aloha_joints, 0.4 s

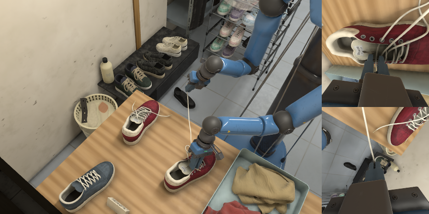R joints 0 -6 133 -22 -110 -72, 409 -294 979, 25 -35 -90, 83 -40 39, 2. L joints -27 25 79 -18 -88 -74, 617 21 913, 38 16 -91, -92 18 -36, 13. Torso joints 720. Base. Camera 1045 342 2039, -35 -47 -81, -82 57 2
[-0.470, 0.445, 1.379, -0.320, -1.536, -1.287, 0.14, 0.005, -0.111, 2.329, -0.375, -1.920, -1.265, 0.03, 0.720, 0.000, 0.000, 0.000]

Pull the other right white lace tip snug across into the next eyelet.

[-0.496, 0.463, 1.332, -0.390, -1.556, -1.109, 0.14, 0.006, -0.111, 2.329, -0.375, -1.920, -1.265, 0.00, 0.720, 0.000, 0.000, 0.000]
